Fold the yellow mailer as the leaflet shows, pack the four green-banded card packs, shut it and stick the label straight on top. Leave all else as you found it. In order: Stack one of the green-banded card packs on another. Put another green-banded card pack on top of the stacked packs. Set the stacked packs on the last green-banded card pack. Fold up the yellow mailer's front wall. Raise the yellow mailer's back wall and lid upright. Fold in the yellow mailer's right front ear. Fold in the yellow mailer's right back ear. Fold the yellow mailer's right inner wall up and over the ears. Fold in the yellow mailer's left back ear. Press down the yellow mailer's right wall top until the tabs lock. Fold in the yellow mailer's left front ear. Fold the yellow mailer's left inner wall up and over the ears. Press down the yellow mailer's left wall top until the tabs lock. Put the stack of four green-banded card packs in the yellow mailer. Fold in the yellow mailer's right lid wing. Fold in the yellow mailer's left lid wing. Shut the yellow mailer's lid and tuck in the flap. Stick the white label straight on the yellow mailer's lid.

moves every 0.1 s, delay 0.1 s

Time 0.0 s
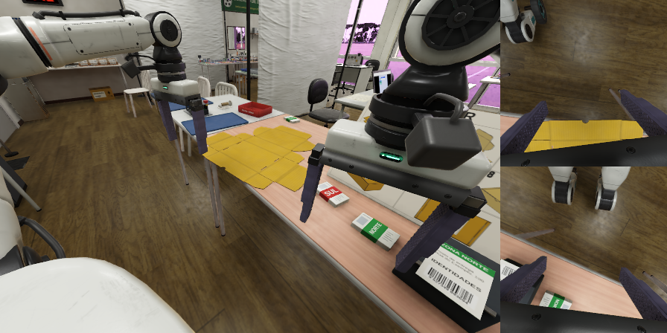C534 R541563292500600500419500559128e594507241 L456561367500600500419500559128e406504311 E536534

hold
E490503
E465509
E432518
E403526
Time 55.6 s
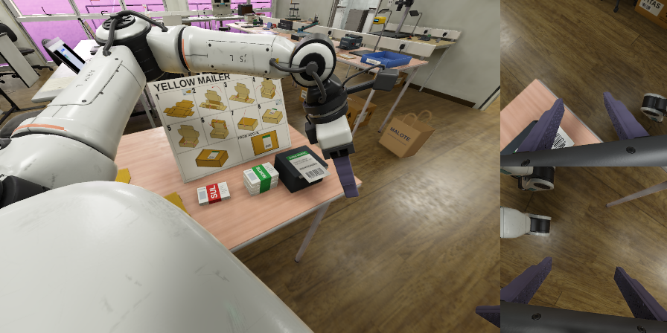C544 R572579246510599512566484573110e594475182 L558575316548587487478498402069e450517340 E542544

L500500501 B496500489
R500500501 L499500502 B493500499
B483500501
B469500501
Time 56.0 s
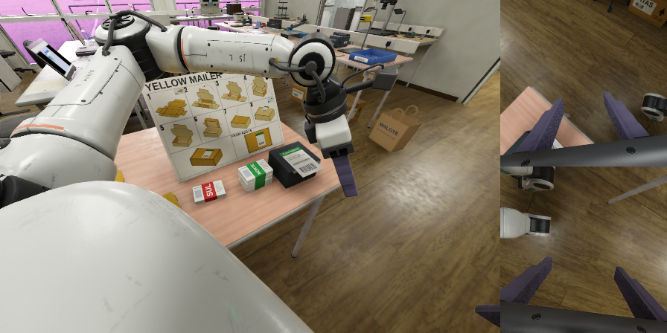C544 R572579246510599512566485574110e593475179 L557575316548587487478498402069e452517340 E542544

B456500500
B447500500
B442500500
B440500500
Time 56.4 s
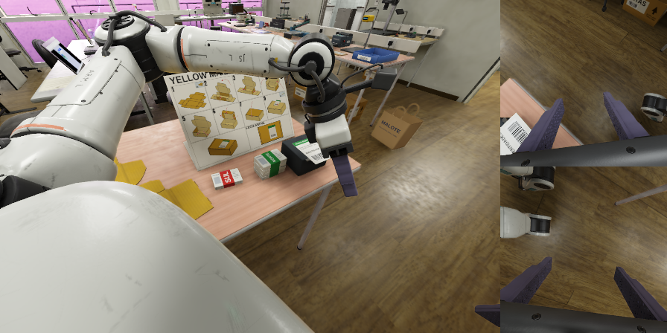C544 R572579246510599512566485574110e595475182 L558575317548587487478498402069e454517343 E542544

B441500500
B445500501
B453500501
B464500500
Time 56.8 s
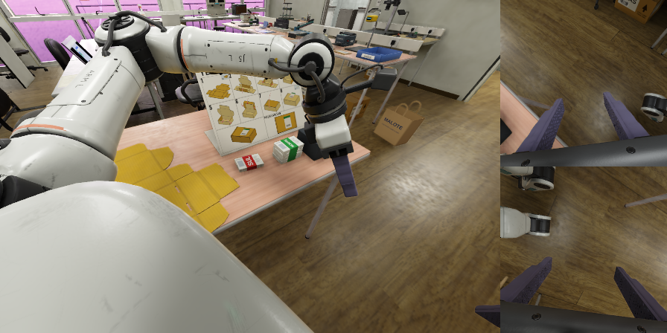C544 R572579246511599512566484573110e594475182 L558575317548587487478498402069e453517342 E542544

B476500500
B489500500
B498500503
B502500511
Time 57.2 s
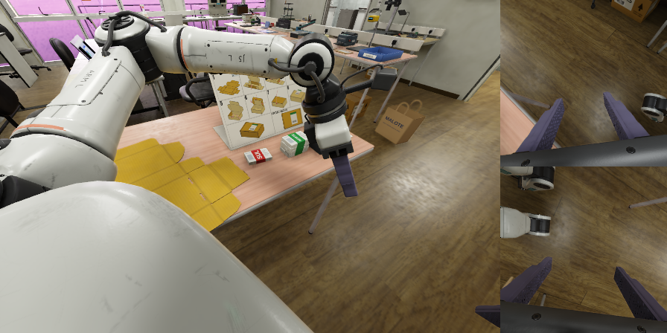C544 R572579246511599512566484573110e593475180 L558575317548587488478498402069e452517340 E542544

B501500520
B500500528
B499500537
R500500501 B499500545
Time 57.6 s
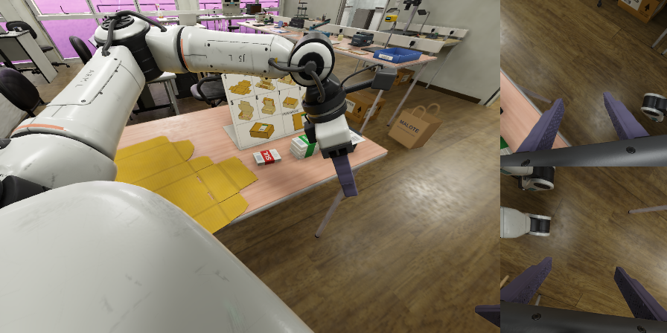C544 R572579246510599512566484574110e592475178 L558575317548587487478498402069e453517341 E542544

L499500500 B500500552
B500500558
B500500564
L499500501 B500500569
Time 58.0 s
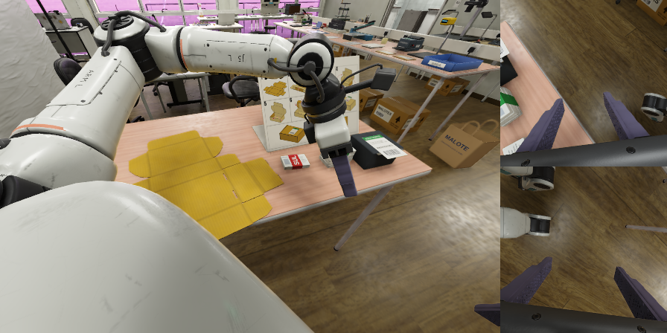C544 R572579247510599512566484574110e591475177 L557575317548587487478498402069e454517341 E542544

B500500573
B500500577
B500500579
B500500580
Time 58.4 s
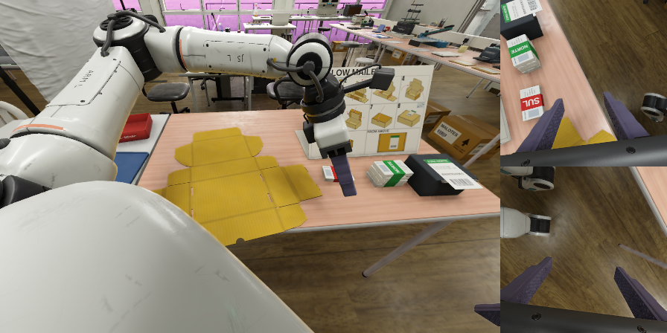C544 R572579247510599512566485574110e591475177 L557575317548587487478498402069e455517341 E542544

R500500501 B500500580
B500500580
B500500578
B500500575
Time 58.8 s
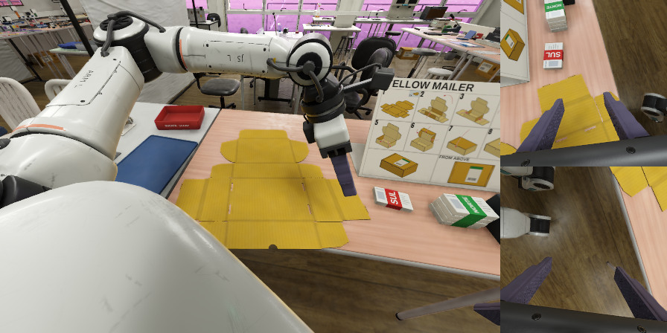C544 R572579247510599511566485574110e591475177 L557575317548587487478498402069e455517341 E542544

B500500571
R500500499 B500500567
B500500562
B500500556
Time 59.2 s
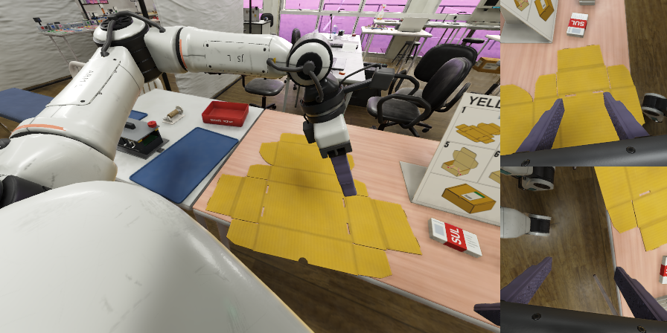C544 R572579247510599511566485574110e592475177 L557575317548587487478498402069e454517341 E542544

L501500499 B500500548
B500500541
B500500533
B500500525
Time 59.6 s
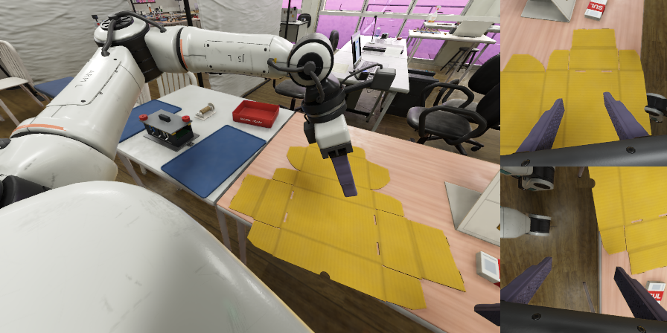C544 R572579247510599511566484574110e592475179 L557575317548587487478498402069e453517341 E542544

B500500516
R500500499 L501500500
hold
hold
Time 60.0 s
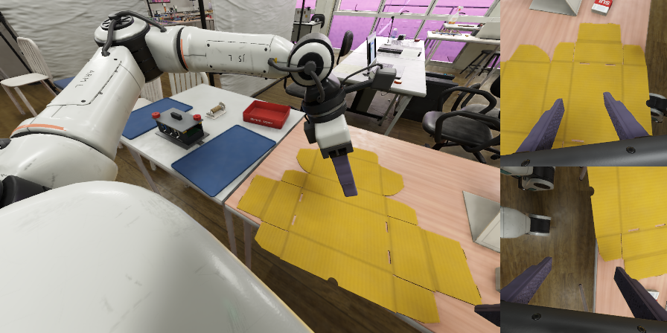C544 R572579246510599512566484574110e593475180 L558575317548587487478498402069e451517340 E542544

hold
hold
E495500
E474500
E443500
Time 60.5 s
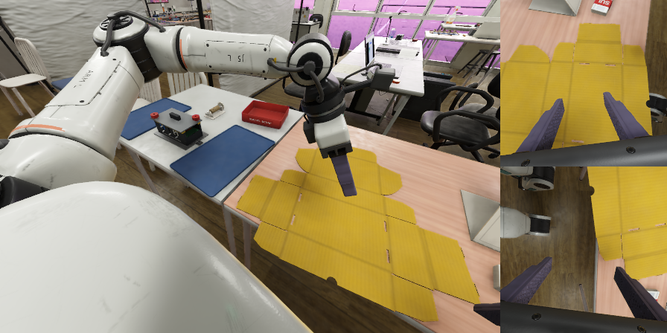C544 R572579247510599512565484574110e593475181 L556575317548587488479498402069e450517340 E541544

E410500
E388500
E382500
E394500
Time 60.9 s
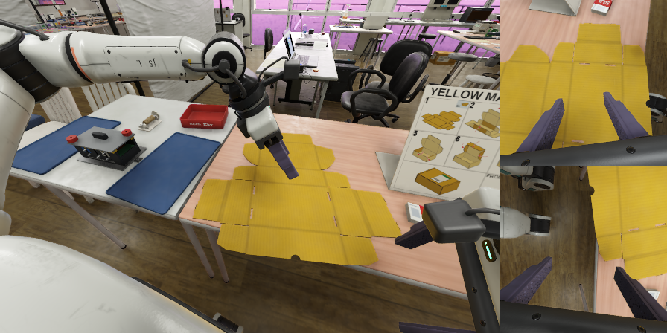C544 R560579272505599515532484593110e604475218 L519575331549587507518498402069e412517312 E519544

E423500
hold
hold
hold
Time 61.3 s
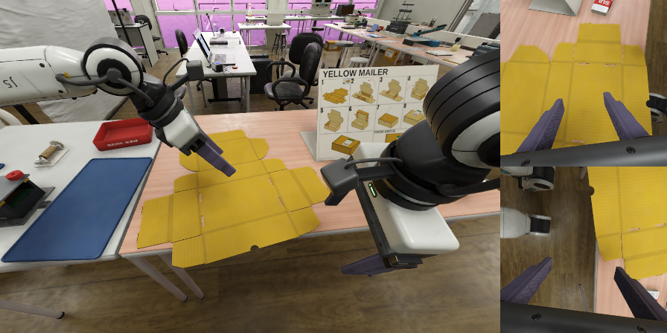C544 R543579288500599516501484599110e602475251 L486575331545587522548498412069e390517279 E501544

hold
hold
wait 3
R502499501500501500500
R505497503501502500500
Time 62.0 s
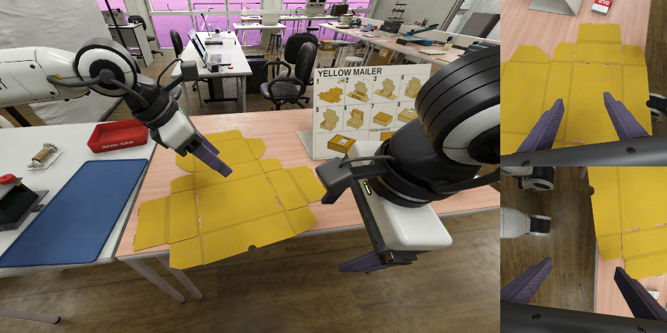C544 R542579288500599516500484599110e602475252 L485575331544587523549498413069e390517278 E500544

R508495506502503501500
R512494508503505501500
R516492510503507501500e510501484
R519490510503508502500e512502481
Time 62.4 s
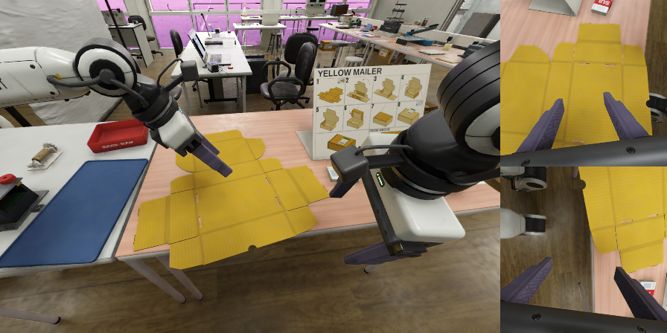C544 R546577291500598519506481598110e605476249 L485575331544587523549498413069e390517278 E500544

R521489511504509502500e516505479
R524489511505510503500e517508477
R525489510505511504500e520510474
R526489509504511505500e521513473
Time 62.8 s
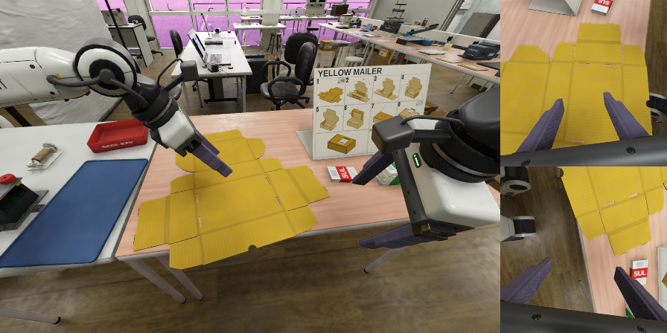C544 R556572296498597525521476595110e613478239 L485575331544587523549498413069e390517277 E500544

R527490507504511506500e520518473
R526491506504511506500e522522473
R523494504503511507500e522525476
R520497503502510509500e522530478
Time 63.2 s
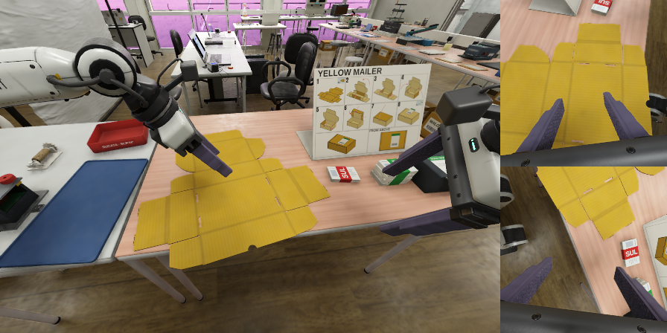C544 R568568299493595531539474588110e623487227 L485575331544587523549498413069e390517278 E500544

R516500502502508510500e521534480
R511503501501507511500e520537485
R504506500500505511500e518540491
R497508501500502511500e516542497
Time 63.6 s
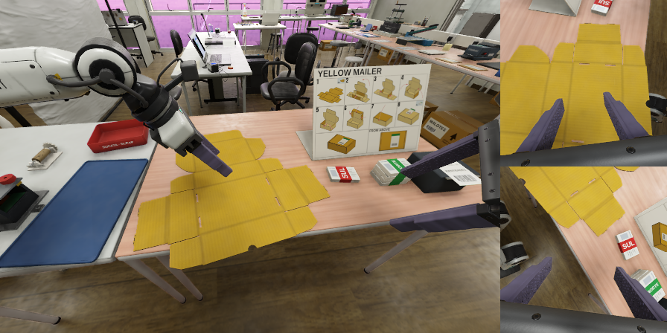C544 R573568300481592535554480582110e633503219 L485575331544587523549498413069e390517278 E500544

R491510501499500511500e514543503
R485510501499497510500e511543510
R478511501499495509500e508543518
R472510502499493508500e505540525
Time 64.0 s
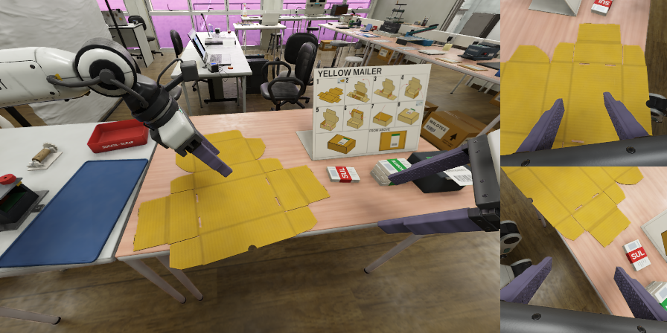C544 R568573300465588533554490584110e639522220 L485575331544587523549498413069e390517278 E500544

R468509500498490507500e501535531
R465508499498488505500e498530536 Le500500500
R463507498499487502500e495523540
R462506497500485500500e491517543
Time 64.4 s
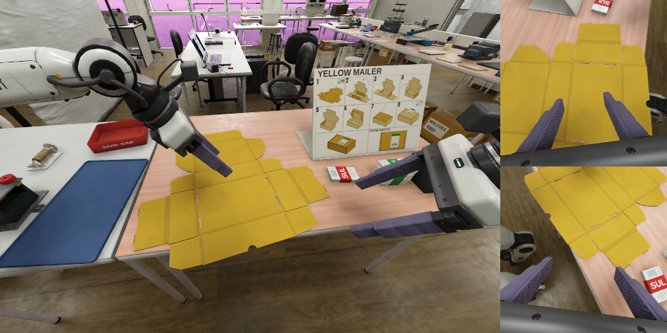C544 R554576300452585524541497591110e640538233 L485575331544587523549498413069e390517278 E500544

R464506495500484498500e489509542
R468506493501485496500e486504541
R472506493501485493500e485498541
R476507493502485492500e481490539
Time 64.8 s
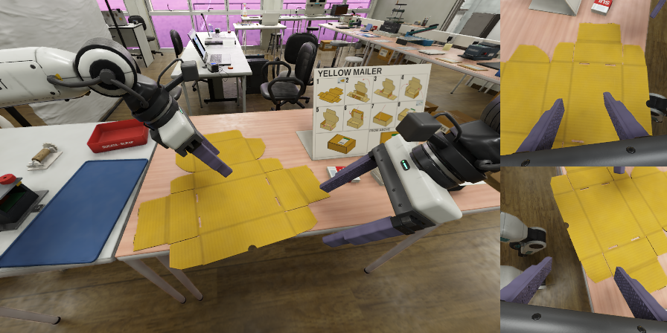C544 R539579298452587513518495598110e635542252 L485575331544587523549498413069e390517278 E500544

R480507493502486490500e482487536
R485507494503487489500e482483532
R490507495504488489500e481481527 Le501499500
R494507497504490489500e481480523
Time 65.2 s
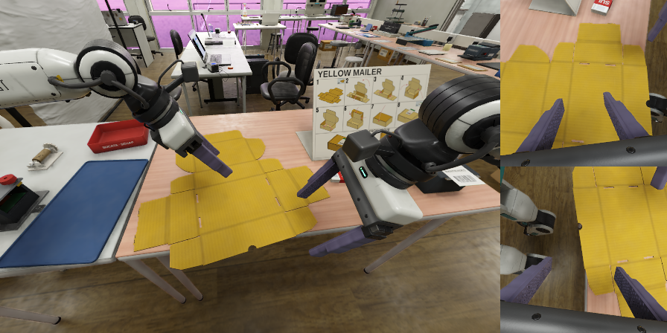C544 R531583295464593508496490599110e626538268 L485576331544587523549498413069e390517278 E500544

R497507498504491488500e482480521
R500505500504492488500e482478518
R502505501504493489500e484480514
R503504502503494490500e486481511
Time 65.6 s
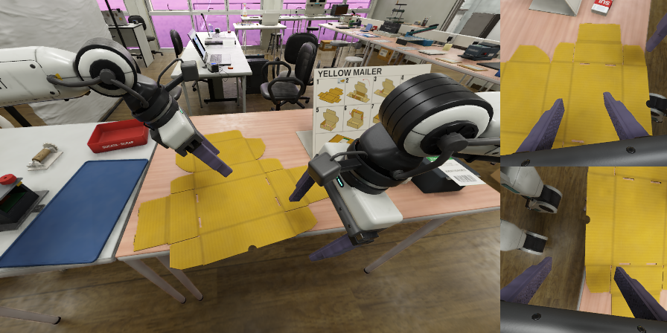C544 R530586295481598510480486597110e618528277 L485575331544587523549498413069e390517277 E500544

R504503502503495491500e488482508
R504502502503497493500e489487506
R504501501502498494500e492491505
R503501501502498496500e494490502
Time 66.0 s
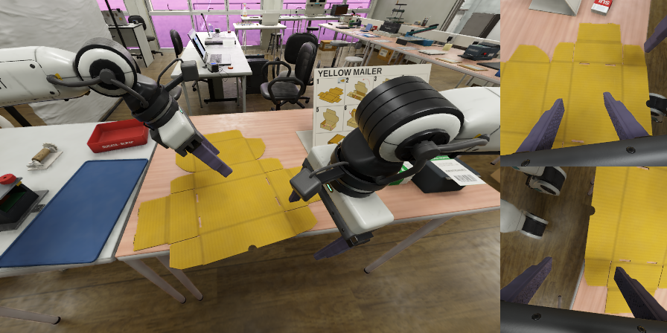C544 R532587295492599514472485595110e612520281 L485575331544587523549498413069e390517277 E500544

R502501501501499498500
R501500501
hold
hold
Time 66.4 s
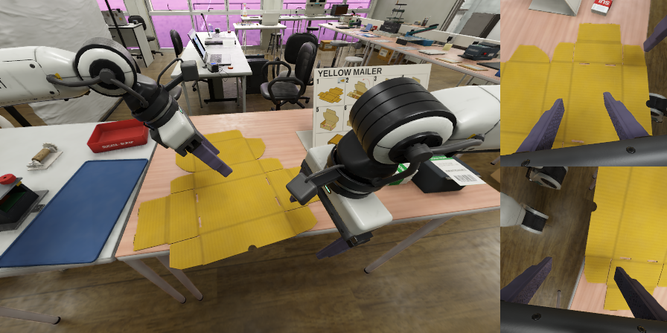C544 R532587296495599515471485594110e611518282 L485575331544587523549498413069e390517277 E500544

R490507503 L504511503502502497470
R479515506 L508523507503505494500
R471521508500499499500 L510532511504507492500
R467523510 L512535512505508491500
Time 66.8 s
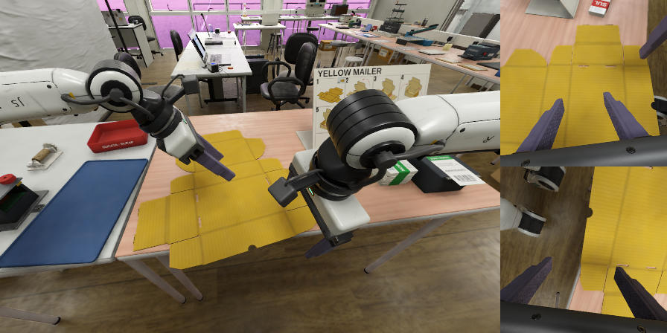C544 R526591298496599514471485594110e606519286 L487582333550583523544498410069e389521278 E500544

R466524510 L512536511505508491500
R468523509 L511534511505507491500
R473519508501500501500 L510528509504506492500
R480513506 L508521506504504494500
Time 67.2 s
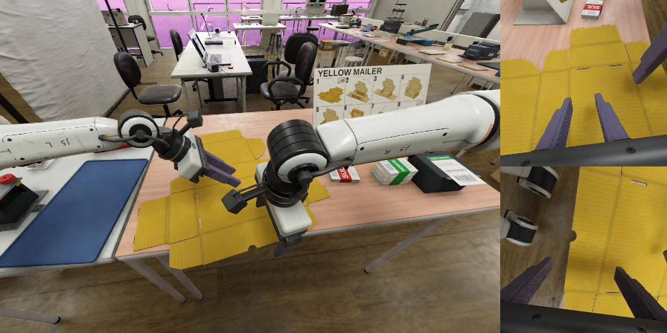C544 R512601302496599514470485594110e590524295 L492597338564574521533499406039e389534280 E500544

R490507503 L504511503502502497500
R497502501
hold
L500500500
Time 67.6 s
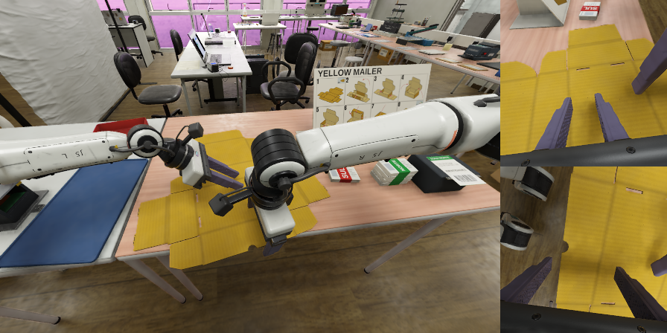C544 R508604303496599515470484594110e585526297 L494601339567571521530500405039e389539280 E500544

L500502500
R500498500 L500508500
R500499500 L500515500500501500500
R499510501 L499517500
R499521502 L499516500
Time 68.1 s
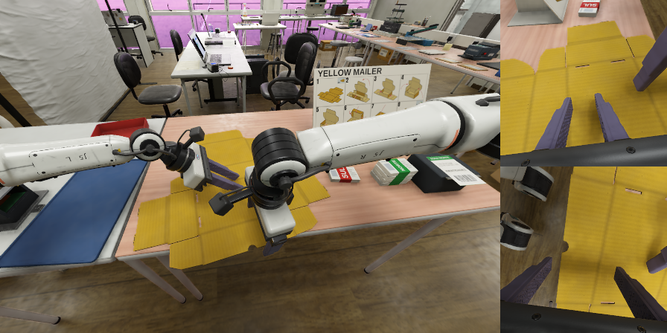C544 R508604303495599515470484594110e585526297 L494605339567571521530500405039e390541280 E500544

R499516502 L499519499
R499506503 L499525499
R497501510 L497526497
R495499517
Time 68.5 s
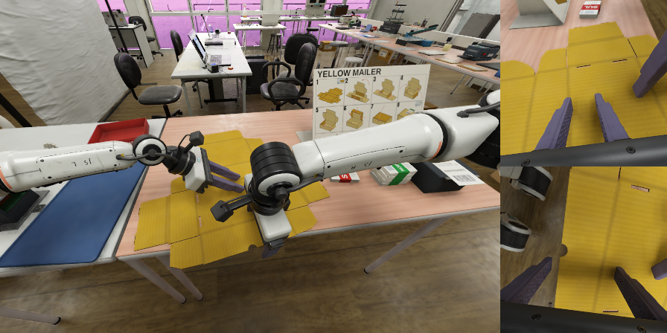C544 R507610304495599516470484594110e584529298 L495606341570568523530501405039e390544281 E500544

R496491515501500501500e497493500
R498481509503500501500e501486498
R496473514505501502500e501483497 Le504499504
R495470519
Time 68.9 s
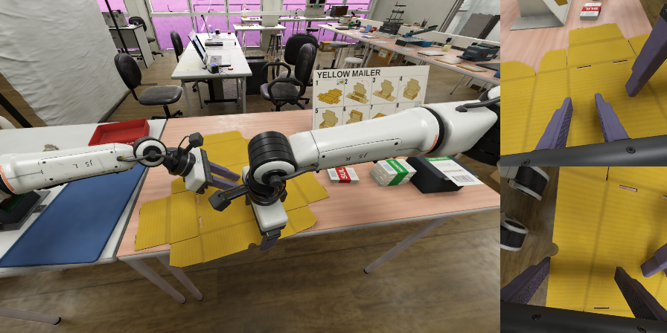C544 R506606308495599517470483594111e583527299 L495606341571567523530501405039e389545281 E500544

R494471525499500500500
R496478529495500498460
R499489529492500497460
R502498526491500497460
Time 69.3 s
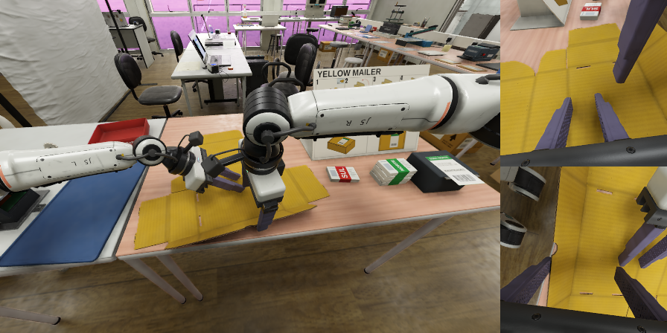C544 R504594316496599513470486594111e581522298 L495605341570567523530501405039e390543281 E500544

R504506523492500498500
R504512521494500498460
R502519520497500499460
R500525518500499499479
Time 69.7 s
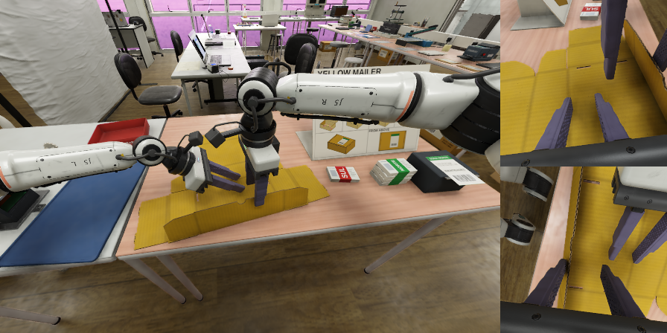C544 R505595324500600500470500595050e576525300 L495605341571567523530501405039e390543281 E500544

R500523512
R502523506
R502523504
hold
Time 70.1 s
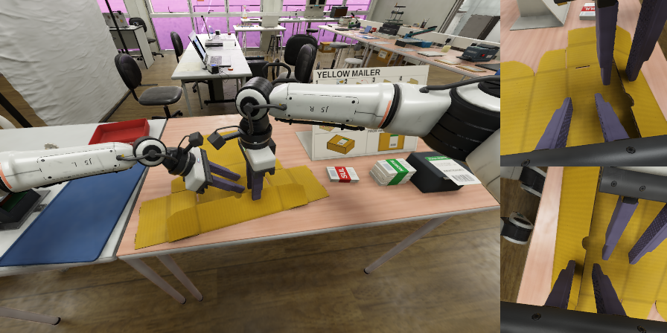C544 R505600328500600500469500595030e574528301 L495606341570567523530501405039e390543282 E500544

hold
R503516501
R506500493
R508484485
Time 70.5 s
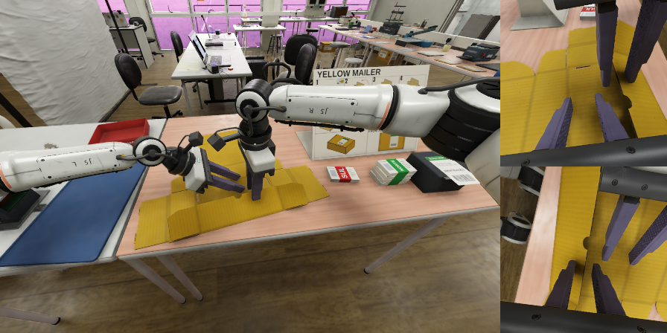C544 R505601328500600500469500595030e574528301 L495606341571567523530501405039e390543281 E500544

R509480478
R509487473 L495525494
R508503476 L496517495
R506514481500500500470 L496508495
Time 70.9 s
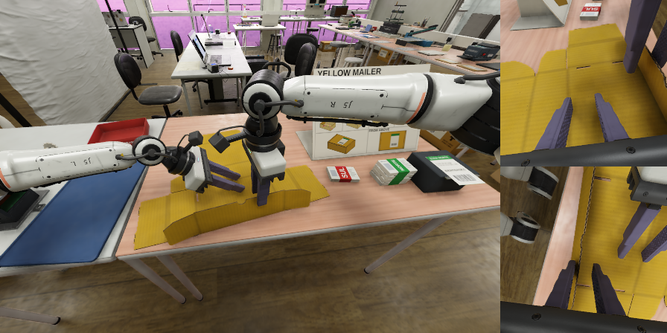C544 R508594318501600501469500595030e580524299 L495605341571567523530501405039e390543281 E500544

R504513489 L497498497
L498489498
L496479499
L491477498
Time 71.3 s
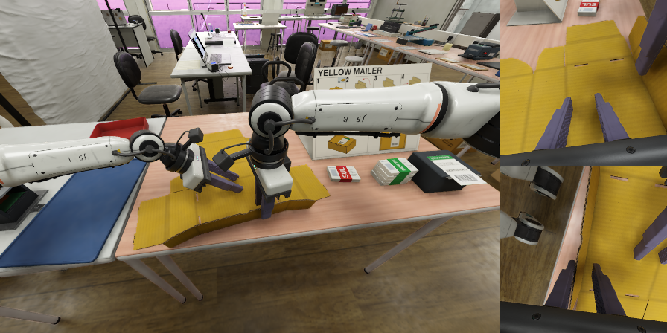C544 R510598312501600501469500595030e583525297 L493603339568571521530500404039e389540280 E500544

L489478497
L490480496500500500500
L494487498
hold
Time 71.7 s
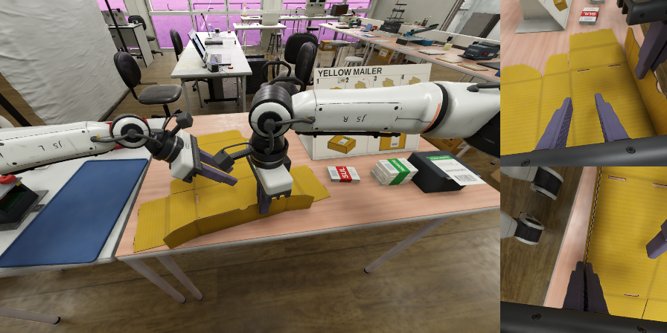C544 R510598312500600501469500595002e583525297 L489593338567571521530500405039e386536277 E500544

hold
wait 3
R500502500
R500502501 L501502500
hold
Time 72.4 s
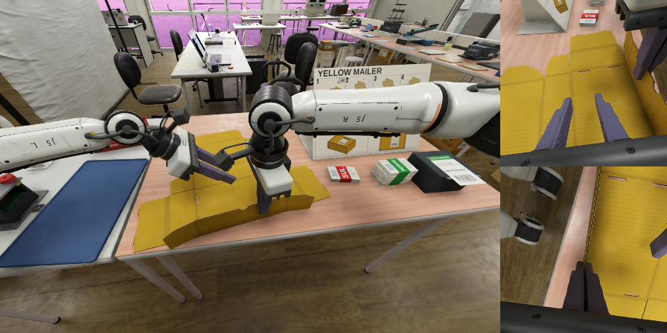C544 R510598312500600501470500595002e583525298 L489592338567571521530500405039e385536276 E500544

hold
hold
L489496503494496496500
L477491506487493493500
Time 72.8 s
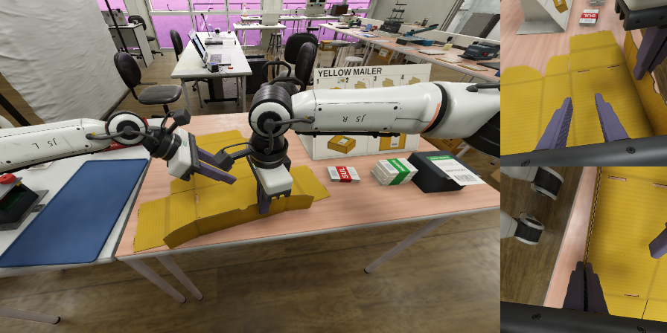C544 R510598312500600500469500595002e583525298 L489592338568571521530499405039e385536277 E500544

L473489507485492492500
R501501500500501501500 L474489507485492491500
R502491500499501504500 L474490507485492491500
R503480501497501508500 L474490507485492492500
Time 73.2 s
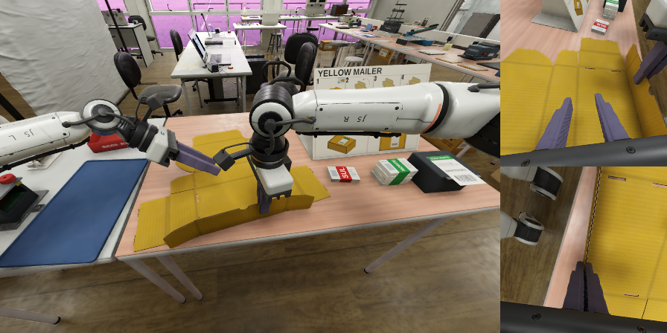C544 R511598312500600500470499595002e584525297 L477588341575565514540473412039e382538272 E500544

R503473501496502510500 L475490506485492492500
R503472501496502510500 L474489506485492492500
R502474501497501510500e519495491 L473490507485492492500
R502478500498501508500 L474490507485492492500
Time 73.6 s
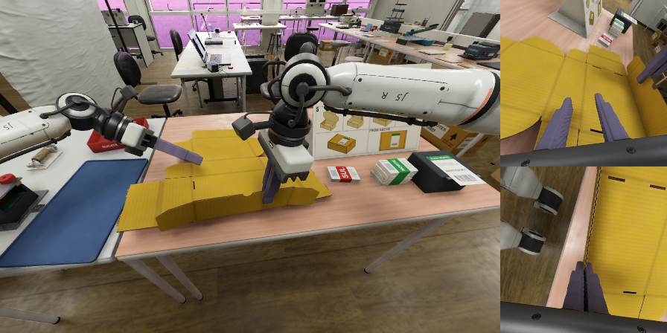C544 R512586313485599496472500596002e593524294 L465583343581558509545449427039e379540269 E500544

R502487500498501505500 L475490506485492491500
L474490507485492491500
L474490507485492492500
L475490506485492492500e500498500
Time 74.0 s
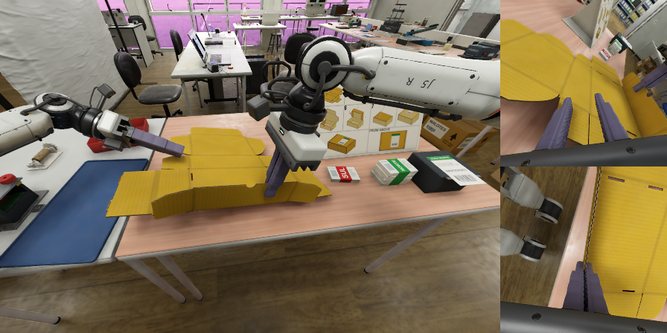C544 R512582313479598494473500596002e597523292 L453578346587548507545428447039e379541268 E500544

R500500500 L474490507485492492500
L474490507485492492500
L476492505485492492500
L478494504485492492500
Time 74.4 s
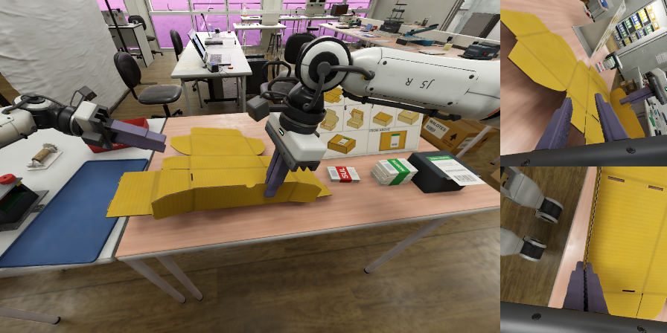C544 R512582313479598494473500596002e597523292 L442574349592539508539413471039e379541269 E500544

L482499502485492492500
L487506499485492492500
L492515495485492492500
L497521492486492491500
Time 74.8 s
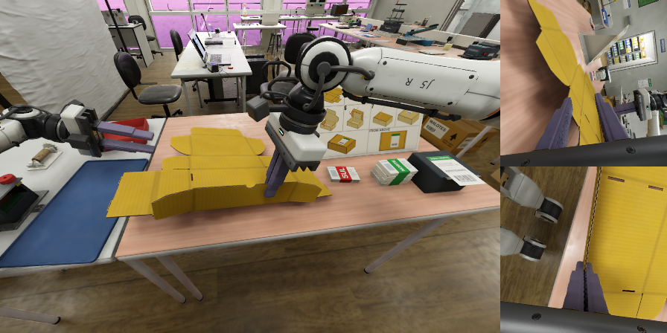C544 R512582313479598494473500596002e597523292 L435575349595529512530405497039e379543268 E500544

L500524490486492492500
L501522491487493493500
L500513495492496496500
L500505498
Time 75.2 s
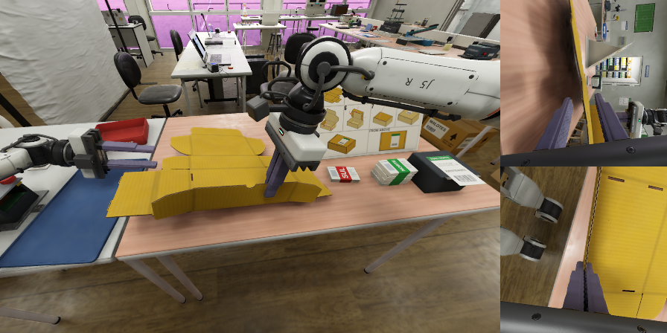C544 R512582313479598494473500596002e597523292 L435584345596521517518403519039e376548262 E500544

hold
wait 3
L500499500
R499499499
hold
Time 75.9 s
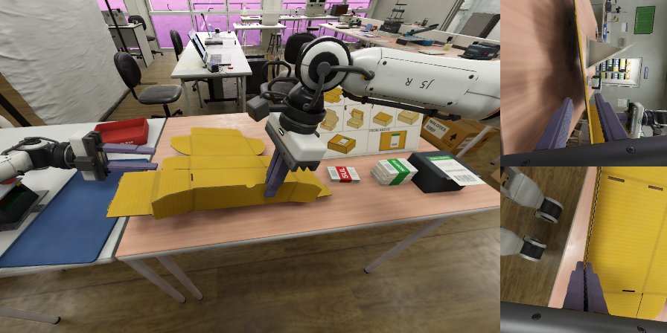C544 R512582313479598494473500596002e597523292 L435585345596521517518404520039e376548262 E500544

hold
hold
L516504506501500499480
L534508511502500499500
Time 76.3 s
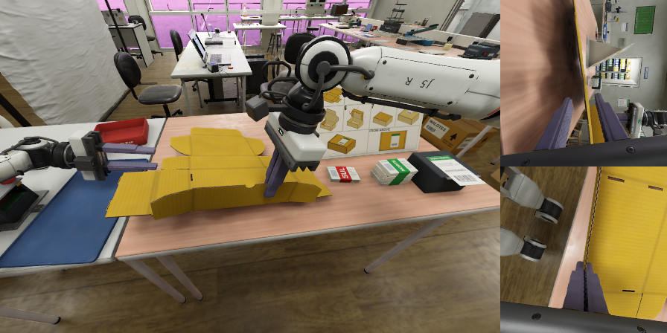C544 R512582312479598494473500596002e597523292 L435585346596521518518404520039e376548262 E500544

L545511513e511506516
L547511513e512504516
L542509511
L532507509
